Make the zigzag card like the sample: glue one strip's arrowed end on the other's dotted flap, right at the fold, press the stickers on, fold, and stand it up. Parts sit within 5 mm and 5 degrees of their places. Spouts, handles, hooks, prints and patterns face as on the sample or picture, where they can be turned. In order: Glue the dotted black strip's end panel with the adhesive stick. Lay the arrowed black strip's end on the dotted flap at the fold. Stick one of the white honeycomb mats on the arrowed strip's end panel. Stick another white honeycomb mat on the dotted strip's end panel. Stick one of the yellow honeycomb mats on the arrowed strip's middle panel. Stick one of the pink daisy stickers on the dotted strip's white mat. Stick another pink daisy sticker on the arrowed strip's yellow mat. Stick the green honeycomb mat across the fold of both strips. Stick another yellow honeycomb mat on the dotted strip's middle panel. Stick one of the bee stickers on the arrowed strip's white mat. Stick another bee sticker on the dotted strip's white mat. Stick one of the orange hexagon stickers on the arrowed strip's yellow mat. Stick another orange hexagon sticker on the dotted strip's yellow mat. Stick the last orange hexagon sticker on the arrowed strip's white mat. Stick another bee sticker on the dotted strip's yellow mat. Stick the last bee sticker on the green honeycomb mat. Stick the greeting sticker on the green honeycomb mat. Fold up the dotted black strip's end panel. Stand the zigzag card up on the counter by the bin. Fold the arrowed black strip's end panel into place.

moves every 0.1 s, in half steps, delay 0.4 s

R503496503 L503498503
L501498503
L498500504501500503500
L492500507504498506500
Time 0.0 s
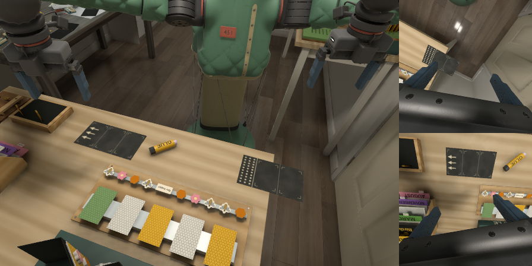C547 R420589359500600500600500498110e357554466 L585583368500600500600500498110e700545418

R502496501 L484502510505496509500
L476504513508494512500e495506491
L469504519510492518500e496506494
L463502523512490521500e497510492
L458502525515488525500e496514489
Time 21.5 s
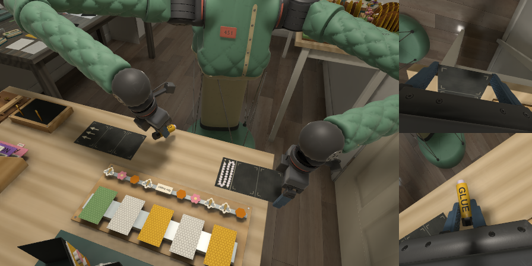C547 R473635374526592528577497437021e367555441 L560646334486599504469500405107e679589392

R499520502
R501506503499500502516
hold
hold
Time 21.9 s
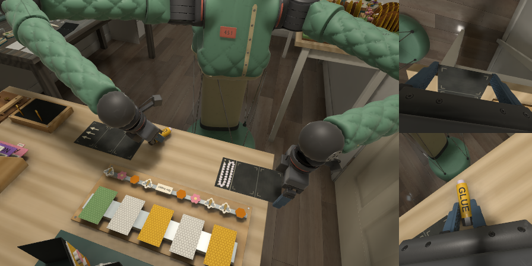C547 R470643375533586538575500434021e366561441 L560647334486599505469500405107e679589392

hold
hold
hold
hold
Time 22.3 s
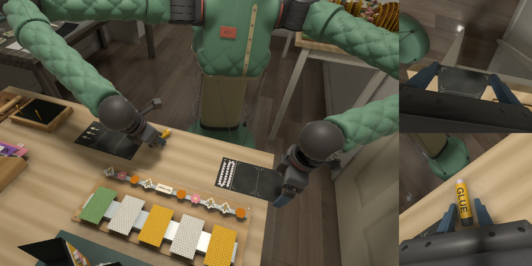C547 R470644375533586538575500434037e366562441 L560647334486599504469500405107e679589392

hold
R504496502
hold
R504496502
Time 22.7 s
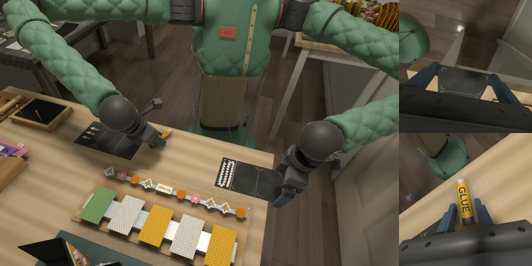C547 R470644375533587537575500434037e366562441 L560646334486599504469500405107e679589392

hold
hold
R502468501e509486491 L502498501500500500510
R497444503e504478502
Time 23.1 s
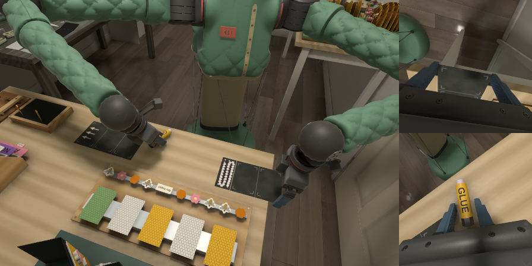C547 R471644375533587537575500434037e366562441 L560647334486599504469500405107e679589392

R473452505495508506500 L501496503
R446476508489516515540 L501494503
R423490511485520519540 L501482503
R411496512482522520540e460536572 L499468502
R404498513481524522540 L491450505501500503500
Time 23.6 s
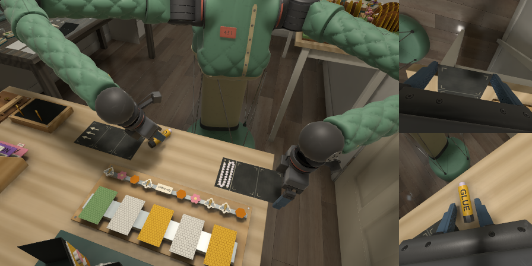C547 R468636375532588535574500432037e365559445 L560647334486599505469500405110e679589392

R404500513483524523529 L478442510503498508460
R407498510483524523500 L453448516504498511460e473486481
R405500511481524522500 L428458522503498512460
R405504511481524522500 L411474527503498512500
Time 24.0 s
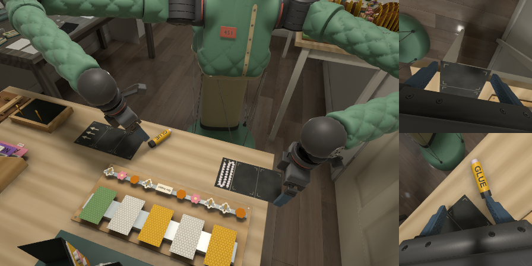C547 R450636377523595519562501421101e356565462 L559640334486599505469500405110e679587392

R413512513483522523500e485528557 L407488530503500512500
R435524508485520519500 L407496530505500513500
R458530505489520515500 L412496528505498513460
R480522504494540508500 L431500521503498512478e455514477
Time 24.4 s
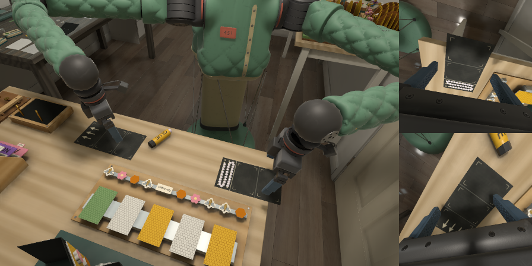C547 R429636380510599504547499412110e350574480 L545632338478597507471500404110e672585388

R495506502497564501500 L450498517e464510483
R502496501497580497500e501498487 L466496513500500504500e472508485
R504492502497590497500 L482496510500500504500e484506492
R502500505498600495500 Le493510497
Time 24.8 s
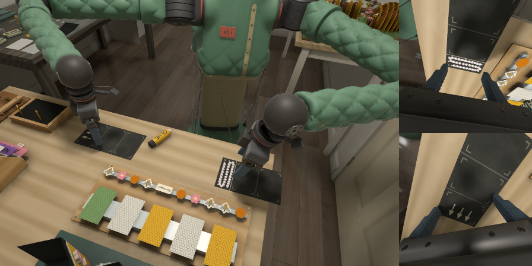C547 R419642381499600495534496406110e348578487 L528632343470595510471501404070e664588383

R504492502498604495500
R504498502498604495500
R502498501498604495500
R502496501498602495500
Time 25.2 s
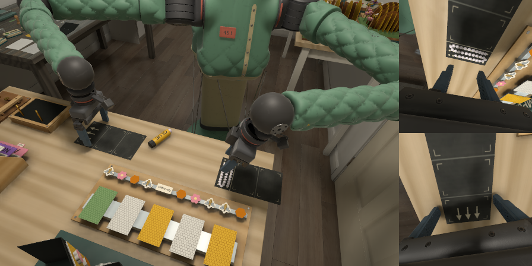C547 R418642381498600494464494407110e348579488 L522632345467594510472500404050e660589381

R501496503498604495500
R501496503498602495500e502492490
R501496503498602495500
R502496501498604495500
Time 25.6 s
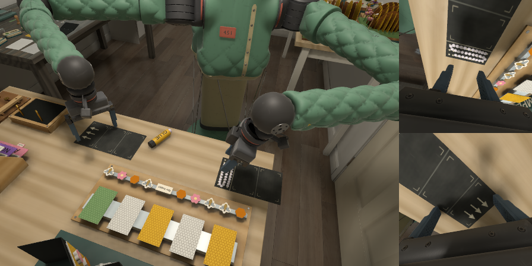C547 R418642381498600495413496450110e348579488 L522632345467594510472500404050e660589381

R504498502498606495500
R504496502498606495500
R502496501498604495500e503490488
R501496503498604495500
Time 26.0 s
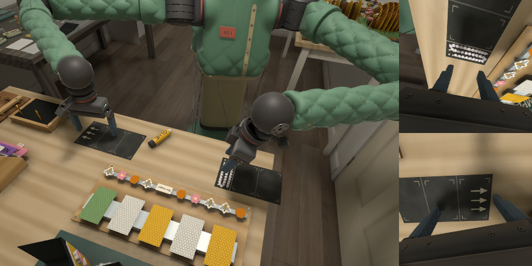C547 R418642381498600495403499523110e348579488 L522632345467594510472500404050e660588381

R501494503498602495500
R501498503498604495500
R502498501498606495500
R502496501498588495500
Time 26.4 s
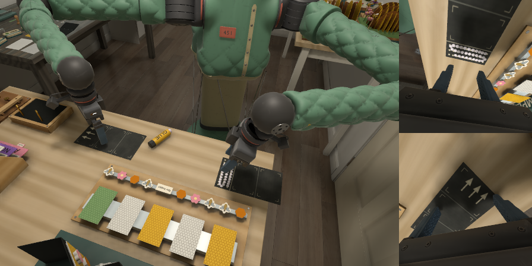C547 R418642381498600495446503584110e348579488 L522632345467594510472500404050e660589381

R503496503499548497500
hold
R502496501500502500500
hold
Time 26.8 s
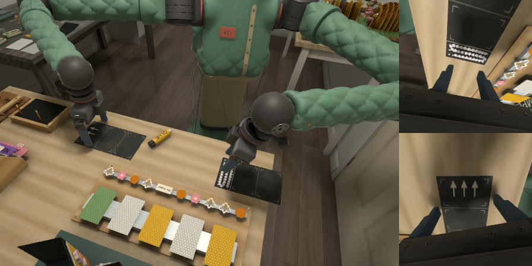C547 R418642381498600495526505597110e348580488 L522632345467594510472500404050e660589381

hold
R503508503
R501518503499498502500
R499514497e504490482
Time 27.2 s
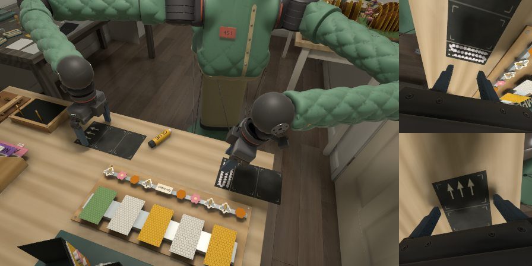C547 R418642381498600495532505594110e348580488 L522632345467594510472500404050e660589381

R498504490
R498504490505500498500
R498506495508500497500
R501504498505500498500
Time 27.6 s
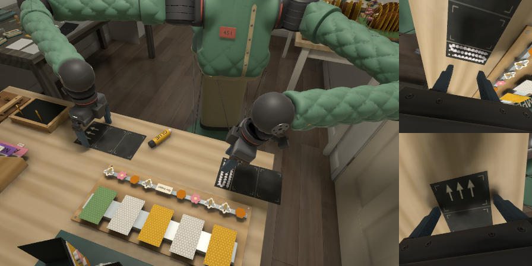C547 R418645381498600495532506595110e348580488 L522632345467594510472500404050e660589381

hold
hold
R503500503500500500497
hold
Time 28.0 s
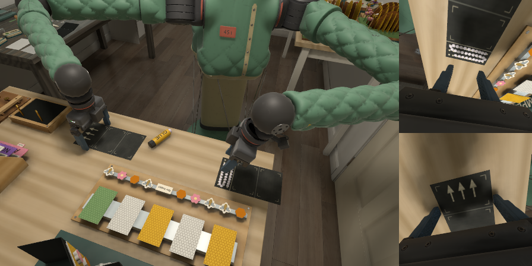C547 R418646379500600500532500595109e349578484 L522632345467594510472500404050e660588381

hold
hold
R504500511500498500500
R507500523500496500500
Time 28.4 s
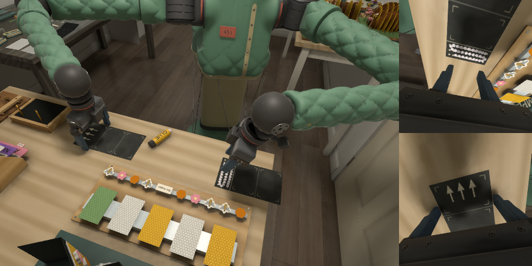C547 R418646379500600500532500595108e349578484 L522632345467594510472500404050e660588381

R508500526500476500500
R506500516500440500500
R504500506500414500500
R503500503500406500500
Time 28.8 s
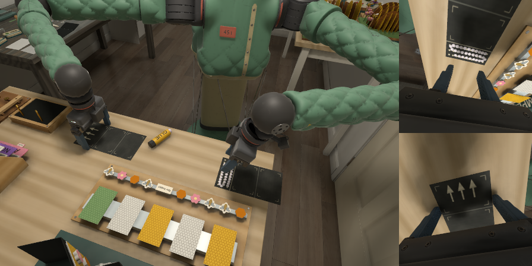C547 R418646381500600500530500595108e348579486 L522632345467594510472500404050e660588381

R501500503500404500500e502494492
R501500503500402500500
R503500503500402500500
R503502503500406500500
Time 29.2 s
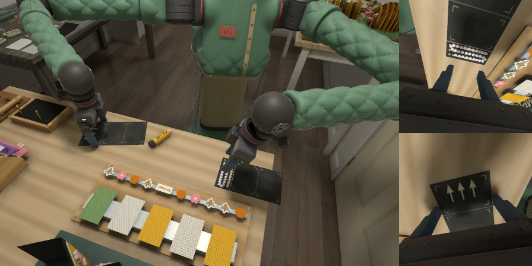C547 R419646382500600500478500598108e348580487 L522632345467594510472500404050e660588381

R501500503500404500500
R501500503500406500500e502494490
R501500503500426500500
R503500503500462500500
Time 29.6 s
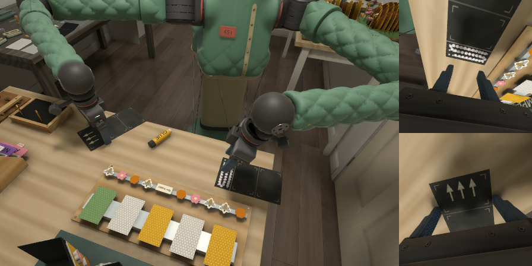C547 R419646383500600500420500560108e348580487 L522632345467594510472500404050e660588381

R503498503
R501490503
R502486519
R508488550499500497503
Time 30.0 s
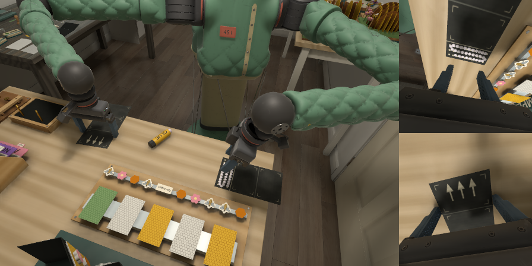C547 R419646382500600500401500515108e348579487 L522632345467594510472500404050e660588381

R510490579
R509490595499500497500
R510492597500500496500
R511492595500500496500e502548582
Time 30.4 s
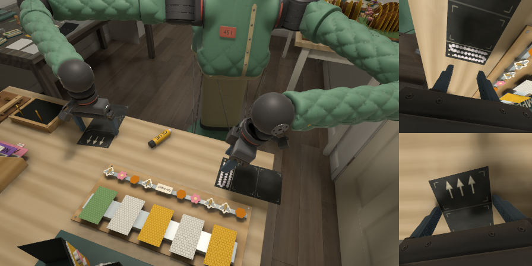C547 R419644387501600500401501513107e348581491 L522632345467594510472500404050e660588381

R510494588500500496500e504550577
R510492579
R508496559501500498500
R505496528501500498500
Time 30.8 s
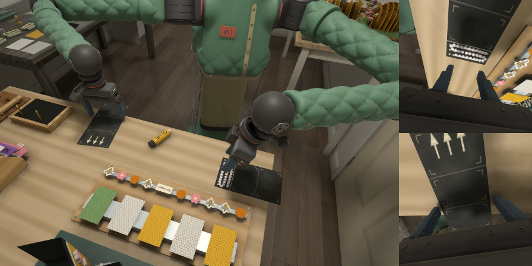C547 R421643404503600499401503513110e347588505 L522632345467594510472500404050e660588381

hold
hold
hold
R500508500
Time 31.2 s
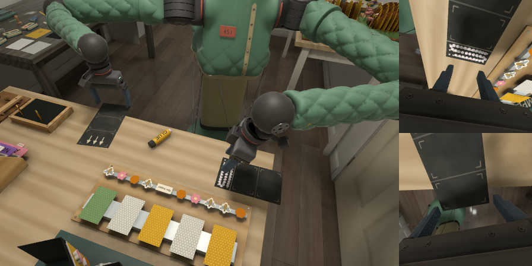C547 R423643418505600499401505513110e348598522 L522632345467594510472500404050e660588381

R502518496502500501500
R508514497
R514504498
R511504501499500506500
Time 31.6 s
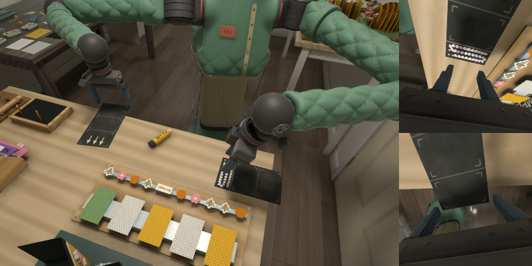C547 R422643418506600499401506513110e348598522 L522632345467594510472500404050e660588381

R505506503499500511500
R503504503500500509500
hold
hold
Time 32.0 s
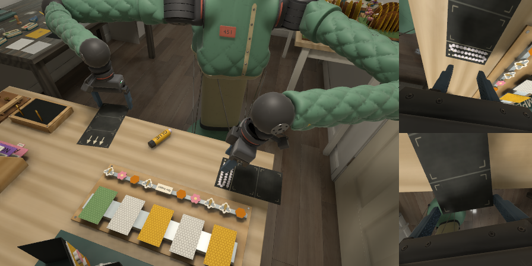C547 R424646417505600500401505513110e348596520 L522632345467594510472500404050e660588381

R500496500500500500490
hold
hold
hold
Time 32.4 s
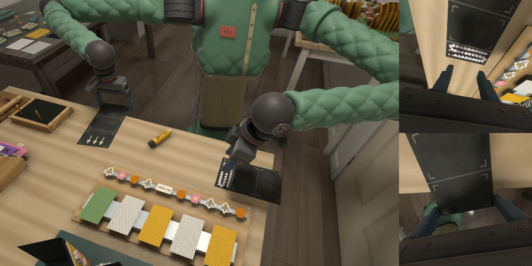C547 R424647417500600500401500513110e347594517 L522632345467594510472500404050e660588381

hold
R503490503500500500490
R504482502
R508468502
R516458499500496500500
R536456494500484500500
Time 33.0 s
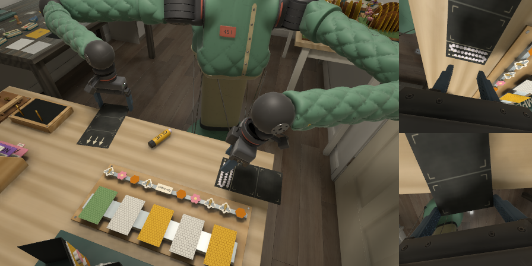C547 R424647417500600500401500513107e347594517 L522632345467594510472500404050e660588381

R556466488500472500500
R573478485500466500500
R580490484500462500500
R582496485500462500500
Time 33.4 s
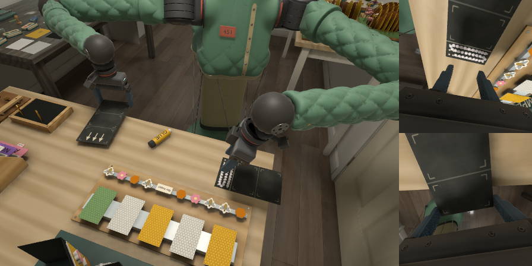C547 R426640417500600500401500511107e347591513 L522632345467594510472500404050e660588381

R581496482501462498500
R579496477501462498500e523442387
R576496469498462499500
R565496455498464499500
